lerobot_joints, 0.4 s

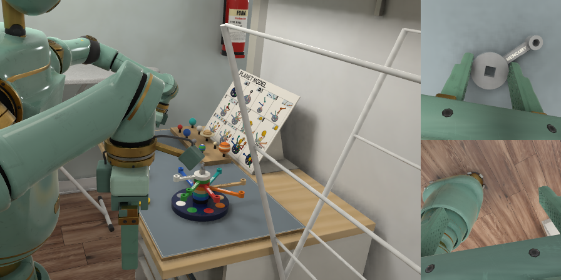R joints 138 88 -109 134 149 -127 92, 338 -366 245, 0 0 -100, 0 -100 0, 110. L joints 92 81 -104 89 124 -105 39, 361 536 43, -34 1 -94, 3 100 0, 42. Torso joints 255. Base. Camera 353 -890 601, 16 92 -36, 99 -15 7
{"right_j1.pos": 138.4, "right_j2.pos": 88.4, "right_j3.pos": -109.3, "right_j4.pos": 134.2, "right_j5.pos": 148.5, "right_j6.pos": -127.3, "right_j7.pos": 92.4, "right_grip.pos": 100, "left_j1.pos": 92.2, "left_j2.pos": 80.9, "left_j3.pos": -104.2, "left_j4.pos": 89.2, "left_j5.pos": 124.2, "left_j6.pos": -104.5, "left_j7.pos": 39.4, "left_grip.pos": 39, "t1.pos": 254.8, "forward.pos": 0.0, "left.pos": 0.0, "turn_left.pos": 0.0}

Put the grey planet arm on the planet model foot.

{"right_j1.pos": 138.7, "right_j2.pos": 88.4, "right_j3.pos": -109.1, "right_j4.pos": 134.2, "right_j5.pos": 149.1, "right_j6.pos": -127.8, "right_j7.pos": 92.7, "right_grip.pos": 100, "left_j1.pos": 98.4, "left_j2.pos": 74.0, "left_j3.pos": -104.4, "left_j4.pos": 98.2, "left_j5.pos": 132.1, "left_j6.pos": -111.1, "left_j7.pos": 61.6, "left_grip.pos": 29, "t1.pos": 253.1, "forward.pos": 0.0, "left.pos": -0.1, "turn_left.pos": 0.0}
